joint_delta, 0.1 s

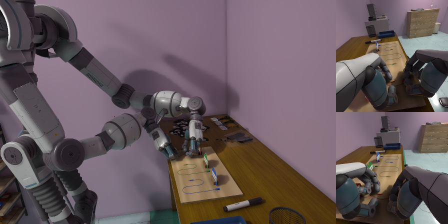R joints 25 2 -56 88 -31 -107 149, 563 59 8, 57 3 -82, 1 -100 -4, 0, tips 25 46 133, 27 67 136, 9 56 78. L joints 39 22 -36 71 77 -80 -44, 611 74 13, -40 -13 -91, -33 94 1, 9, tips 23 -37 134, 26 -77 135, 8 -55 93. Torso joints 564. Base. Camera 622 -949 535, -8 96 -28, 99 6 -8

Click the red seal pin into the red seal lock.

R500500500498500502501500t501508496i502491495m500500500 L501500500499500500499498t501498499i500501500m500500500 B500500500
